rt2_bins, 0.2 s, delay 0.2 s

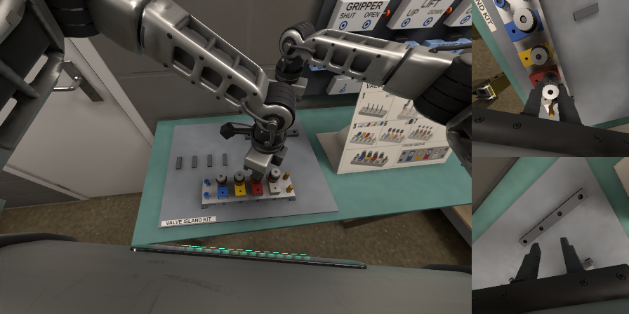R 530 -106 964, 0 0 -100, -30 -95 0, 34. L 315 -44 951, 0 0 -100, 91 -41 0, 25. Base. Head 4 57. Camera 110 5 1329, 54 4 -84, 7 -100 0

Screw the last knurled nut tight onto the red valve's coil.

0 128 128 128 128 128 128 175 128 128 126 128 128 130 252 128 128 128 128 128
